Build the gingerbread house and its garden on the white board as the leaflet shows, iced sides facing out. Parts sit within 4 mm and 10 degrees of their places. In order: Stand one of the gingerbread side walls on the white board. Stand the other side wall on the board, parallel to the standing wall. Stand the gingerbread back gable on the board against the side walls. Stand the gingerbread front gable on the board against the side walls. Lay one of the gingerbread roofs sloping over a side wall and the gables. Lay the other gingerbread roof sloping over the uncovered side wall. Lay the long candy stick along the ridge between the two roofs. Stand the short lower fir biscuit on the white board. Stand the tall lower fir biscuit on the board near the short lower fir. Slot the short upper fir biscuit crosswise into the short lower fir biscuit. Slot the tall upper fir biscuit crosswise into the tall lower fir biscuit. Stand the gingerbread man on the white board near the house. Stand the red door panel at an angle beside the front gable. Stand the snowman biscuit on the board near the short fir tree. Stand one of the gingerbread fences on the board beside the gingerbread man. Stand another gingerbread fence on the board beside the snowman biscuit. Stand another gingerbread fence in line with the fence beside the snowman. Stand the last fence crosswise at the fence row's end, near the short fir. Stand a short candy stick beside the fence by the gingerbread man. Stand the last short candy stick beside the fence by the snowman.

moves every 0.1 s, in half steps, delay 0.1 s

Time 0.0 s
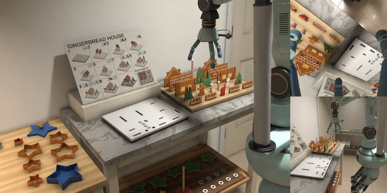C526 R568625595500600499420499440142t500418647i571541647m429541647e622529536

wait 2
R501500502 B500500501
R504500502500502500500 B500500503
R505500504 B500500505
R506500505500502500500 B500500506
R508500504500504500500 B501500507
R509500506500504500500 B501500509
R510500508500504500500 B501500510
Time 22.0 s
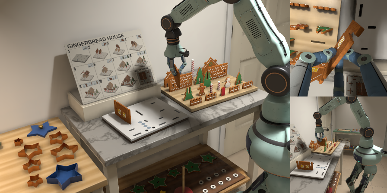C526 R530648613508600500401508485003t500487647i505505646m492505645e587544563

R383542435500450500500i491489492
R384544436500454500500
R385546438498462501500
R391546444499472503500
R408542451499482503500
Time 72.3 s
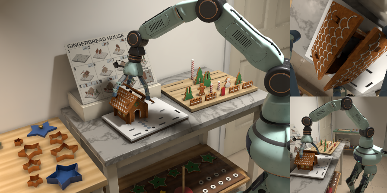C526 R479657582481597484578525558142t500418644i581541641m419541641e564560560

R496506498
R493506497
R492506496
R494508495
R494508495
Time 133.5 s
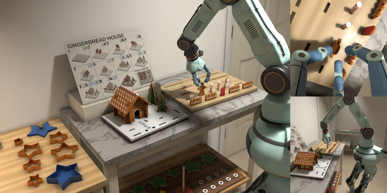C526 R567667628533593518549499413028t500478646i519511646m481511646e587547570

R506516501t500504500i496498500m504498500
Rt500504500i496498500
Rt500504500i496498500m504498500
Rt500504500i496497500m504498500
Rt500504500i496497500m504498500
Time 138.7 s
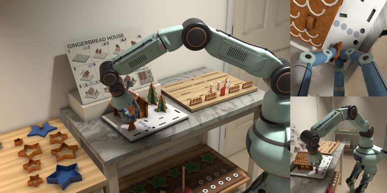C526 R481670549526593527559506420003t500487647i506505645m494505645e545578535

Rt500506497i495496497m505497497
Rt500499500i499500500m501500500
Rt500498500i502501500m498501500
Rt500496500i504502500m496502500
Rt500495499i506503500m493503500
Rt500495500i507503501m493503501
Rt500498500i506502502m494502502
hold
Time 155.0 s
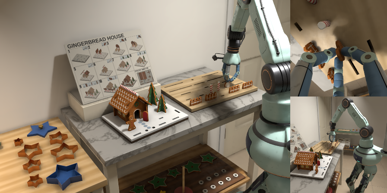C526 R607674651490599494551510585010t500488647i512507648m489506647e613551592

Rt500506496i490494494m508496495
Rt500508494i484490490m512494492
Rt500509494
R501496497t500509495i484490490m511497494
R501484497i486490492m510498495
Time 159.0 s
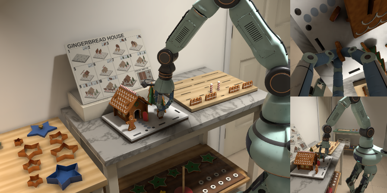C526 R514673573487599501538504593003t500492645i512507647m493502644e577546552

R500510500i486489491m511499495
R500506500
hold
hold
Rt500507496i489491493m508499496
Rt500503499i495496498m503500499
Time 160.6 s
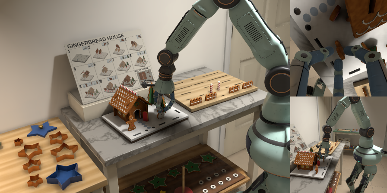C526 R514672573487599501538504593022t500481647i517510647m484509647e577546552

R530442516501490497500t500497500i502501500m497502500
R555448538503470493500
R579462560508450490500
R595482571507440488500
R600500575505434487500
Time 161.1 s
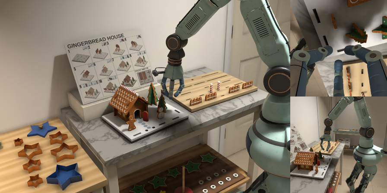C526 R528660583491600501511500599027t500478647i519511647m481511647e589539551

R599518578504432488500
R595528578501434487500
R581536566500448490500
R565538553500464493500
R541538532499480496500
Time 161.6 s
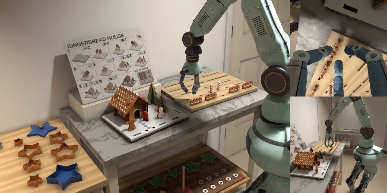C526 R553666602499600499457500590028t500478647i519511647m481511647e594539558

R519536514
R506524505
hold
hold
hold
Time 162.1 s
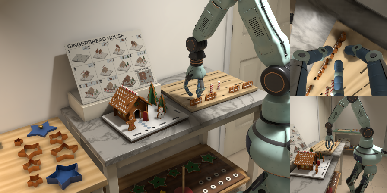C526 R557672606500600499452501588028t500478647i519511647m481511647e592541564

R500522500
R500544500501498502500
R500546500
R500534500t500505500i495497500m505497500
R500520500
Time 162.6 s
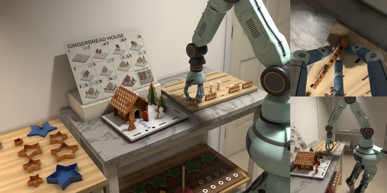C526 R557680606500600499451501587027t500478647i519511647m481511647e589544567

Rt500505500i495497500
Rt500505500i495497500m505497500
Rt500505500i495497500m505497500
Rt500505500i495497500m505497500
Rt500500499i494497500m505497500
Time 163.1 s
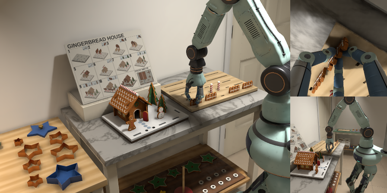C526 R557681606500600499451500587012t500486647i512507647m488507647e588546569

Rt500500499i494496499m500500499
Ri493496499
Rt500505498i496497497m505497497
Rt500509497i491494494m511494495
Rt500513495i487491490m515491492
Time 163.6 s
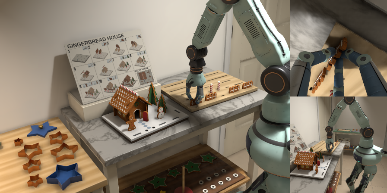C526 R557681606500600499451500587006t500485647i506505647m491506646e588546569

R500498500m512492493
R500486500t500512494m511492493
R500472500
R500458500
R497450495
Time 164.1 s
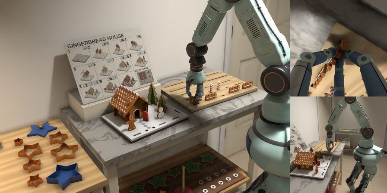C526 R557677606500600499451500587003t500487647i506505646m494505645e589544567

R481450479
R462454458
R442464436497498499500
R426474417496496498500
R417486407494496499500
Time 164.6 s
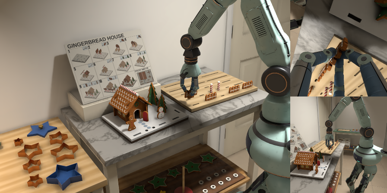C526 R547665595500600499450501587003t500487647i506505646m494505645e593539557

R413496404494496499500
R412506407494494499500
R410510411494494499500
R406514412494496499500
R404516413494496499500
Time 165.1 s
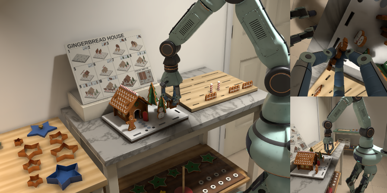C526 R524665569503600495446505584003t500487647i506505646m494505645e583542550

R402520417497494499500
R398522422497494499500
R397524427497496499500
R402526438497498499500
R419526456
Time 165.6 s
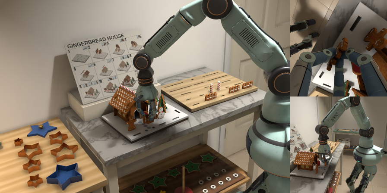C526 R498670547505600494443508582003t500487647i506505646m494505645e565553544

R439528474
R465528488
R485528496
R496516501
hold
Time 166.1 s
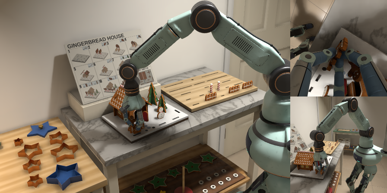C526 R486677542505600493443509581003t500487647i506505646m494505645e555564542

hold
R500502500500498500500
R497504499502498499500
R496504501
R498506501502500499500
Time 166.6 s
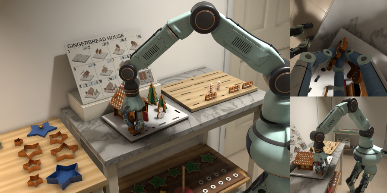C526 R486678542506600494442508581003t500487647i506505646m494505645e554565542

R500510500
R500512500
R500512500
R500512500
R500510500
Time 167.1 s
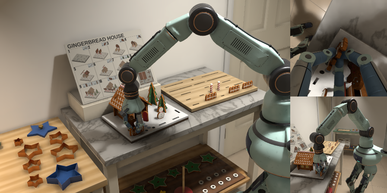C526 R486681542506600494442508581003t500487647i506505646m494505645e553566542

R500506500
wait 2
Rt500506497i493495495m506496496
Rt500501500i499500500m501500500
Rt500498500i502501500m498501500
Rt500496500i503502500m496502500
Rt500493499i509504499m493503500
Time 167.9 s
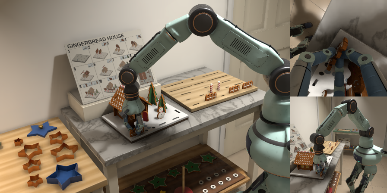C526 R486682542506600494442508581007t500485647i507506647m493506646e552567542

Rt500493500m492503501
Rt500498500i507503500
Rt500501500i504501501
R500490500
R498470501m499500500
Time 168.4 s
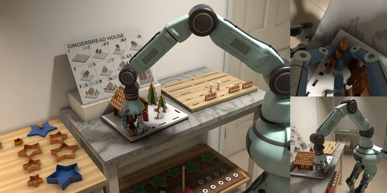C526 R486682542506600494442508581021t500480647i516510646m485509646e552567542

R503452505
R514440510500502500500m499500500
R535436522500506500500t500497500i503501500m497502500
R568440543502516499500m497502500
R595450561502526499500t500498500
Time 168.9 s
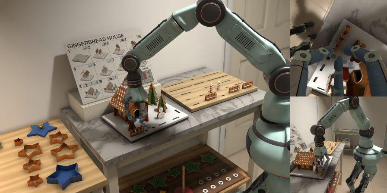C526 R491667546505600494445508583024t500479647i517510647m483510646e559559542

R607466572500536500500
R611482577500542500500
R610492580502544499500
R610498583503546498500
R611502584503548498500
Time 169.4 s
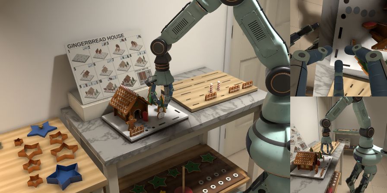C526 R520660567502600494478507597028t500478647i519511647m481511646e580543548

R609508585503546498500
R609512588504546499500
R607512589504548499500
R606514588506546498500
R606516588506544498500
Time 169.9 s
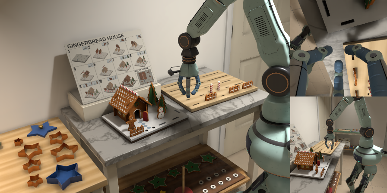C526 R549663591500600495523505597028t500478647i519511647m481511646e594537554

R603518587506542498500
R595520583504532499500
R582520570503520498500
R561522553503512498500
R534528532
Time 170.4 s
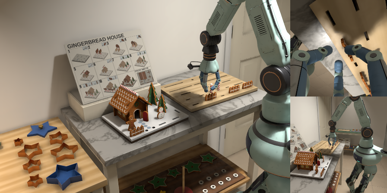C526 R574668612499600499550502587028t500478647i519511647m481511646e600538562

R515524514
R505514507
hold
R500500500
hold
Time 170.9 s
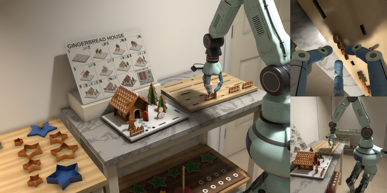C526 R577672615499600499551501586028t500478647i519511647m481511646e600540567

R500510500
R498532501
R498544501499502498500
R498540501
R500528500t500505500i495497500m504498500
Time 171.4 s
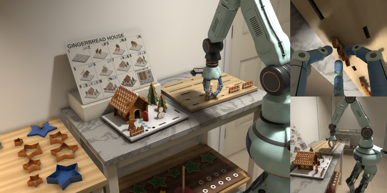C526 R577679615500600499552501586028t500478647i519511647m481511646e597542571

R502514499
Rt500505500i495497500m504498500
Rt500505500i495497500m504497500
Rt500505500i495497500m504497500
Rt500505500i495497500m504497500
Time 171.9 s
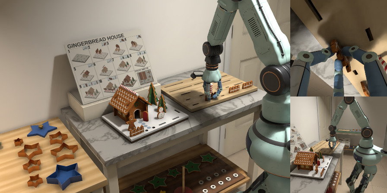C526 R577681615500600499552501586015t500485647i513507647m486508647e596544574

Ri498499499m504497500
Rt500499500m505498500
Rm505498500
Rt500499499m506497499
Rt500504499i495498498m504498498
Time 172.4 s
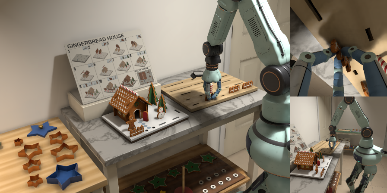C526 R577681615500600499552501586010t500486647i513507647m490505648e596544574

Rt500508497i490495495m508496495
Rt500512495i485492491m513494491
Rt500510495i484491491
R500494500t500509495m512495492
R500480500m511495493
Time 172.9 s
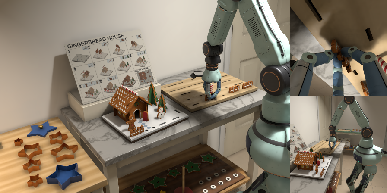C526 R577681615500600499552501586004t500491645i512507647m494502645e596544574

R499464498t500508496
R499452498
R489448488
R470450470500498500500
R448458448
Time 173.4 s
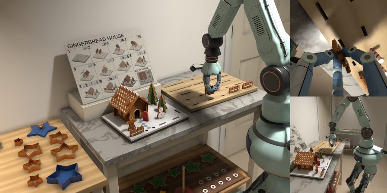C526 R575670613500600499551501586003t500491645i511507647m493501645e600539566

R426468427501496497500
R412480414502494499500
R406492409503494501500
R405502407503494501500m512497493
R405510410502494503500
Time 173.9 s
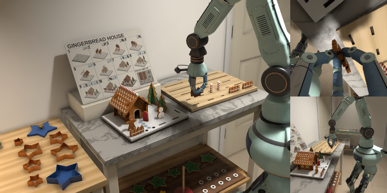C526 R554664592502600502547497588003t500491645i511507647m493501645e598536553

R403514411501494504500
R401518415502494506500
R400522418502496506500
R400526425502496506500
R409530438502496506500
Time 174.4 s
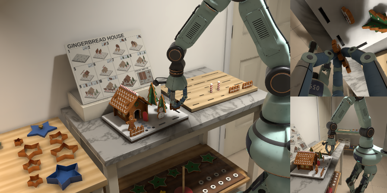C526 R528668568499600506543496590003t500491645i511507647m494501645e586540548

R426534456
R450534473
R476534490
R493526497
R500512500
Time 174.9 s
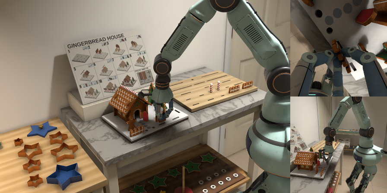C526 R514677559497600506542496591003t500491645i511507647m494501645e573548545

R500504500499500503500
hold
hold
R501500502500496500500
R499502503498492501500
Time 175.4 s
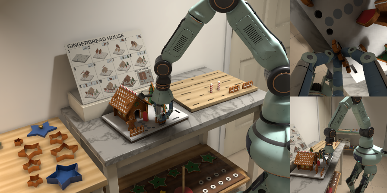C526 R514678559495600506542496591003t500491645i511507647m494501645e572548546

R498506501499492503500
R500510500
R500510500500498500500
R500510500
R500512500
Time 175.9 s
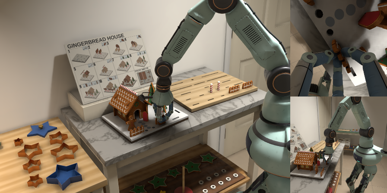C526 R514680559494600505537497593003t500491645i511507647m494501645e571549546

R500512500
R500508500i486490491
R500504500
hold
hold
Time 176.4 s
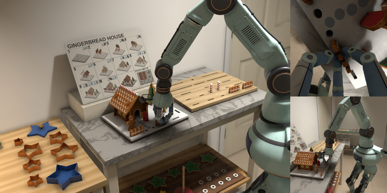C526 R514682559494600505537497593003t500491645i511507647m494501645e570550546

Rt500504498i493495496m506499497
Rt500501500i499500500m500500501
Rt500498500i502501500m498501500
Rt500496500i503502500m497502500
Rt500492500i505503499m492505500
Rt500491501i505502499m491507501
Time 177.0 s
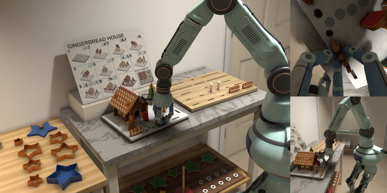C526 R514682559494600505537497593009t500488645i514509647m491502645e570550546

Rt500495501i502501500
Rm497504501
R502490499
R502470499
R507454500
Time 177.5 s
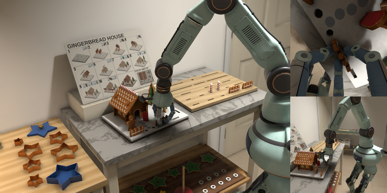C526 R514680559494600505537497593022t500482646i517510647m484509646e570549546

R515444504
R534446521t500496500i502501499m497502500
R558452543501502497500
R583462562499504496500t500497500i502501500
R596474573498504494500
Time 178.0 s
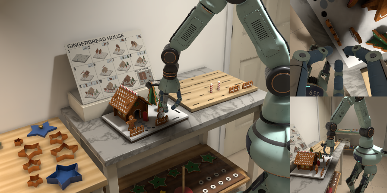C526 R524666566495600505538497592027t500478646i518510646m482511646e583541546

R602486578500504493500
R603494580500506493500
R606498580499506491500
R606500580497506492500
R606504580498506494500
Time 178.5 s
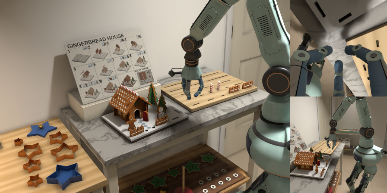C526 R551663587500600503542497591028t500478646i519511647m481511646e597536550

R605506583499506496500
R607508582498506497500
R606508580497506499500
R607508582499506498500
R606508580499506498500
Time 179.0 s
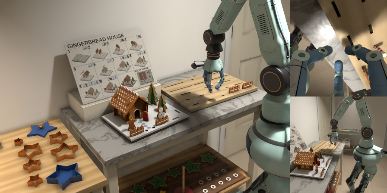C526 R579665609501600500547500588028t500478646i519511647m481511646e603535558

R606510580500506500500
R606510580500506500500
R596512573
R579514562502502499500
R557518544
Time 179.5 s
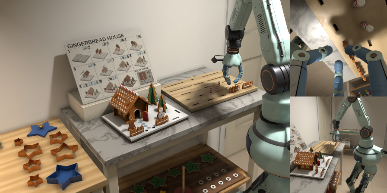C526 R606667630499600498551502586028t500478646i519511647m481511646e610539572

R531524525502500499500
R512524511
hold
hold
hold
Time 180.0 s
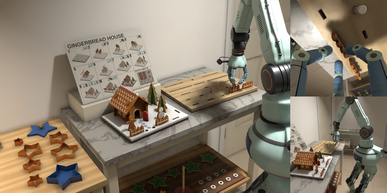C526 R612672635499600499551501586028t500478646i519511647m481511646e613542579

hold
R500522500
R500544500
R500546500
R500536500t500505500i495497500m504498500
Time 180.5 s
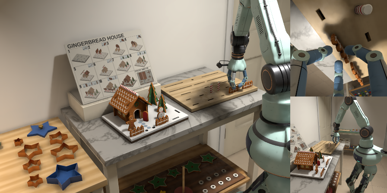C526 R612678635500600499551501586028t500478646i519511647m481511646e612544582

R500520500
Rt500505500i495497500
Rt500505500i495497500m504498500
Rt500505500i495497500m504498500
Rt500505500i495497499m504498500
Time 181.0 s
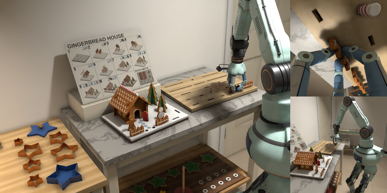C526 R612681635500600499552501586016t500485647i513508647m485509646e612547586

Rt500505500i499499499m504497500
Rt500499500m504497500
Rm504497500
Rm505497500
Rm503499500
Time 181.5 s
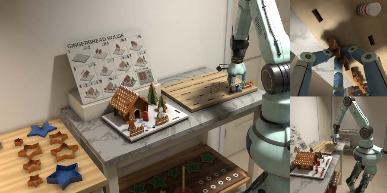C526 R612681635500600499552501586011t500486647i513507647m489505647e612547586

Rt500505498i494497497m505498497
Rt500510496i489494494m510495493
Rt500512494i485492491m513493490
R500498500m512495492
R500484500t500508496m511496494
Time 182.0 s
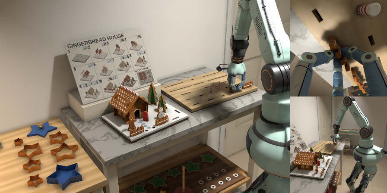C526 R612681635500600499552501586004t500491645i512507646m493502644e612547586

R501470497i486491492m510497495
R501458497
R494452495
R472452480
R449458460499498498500
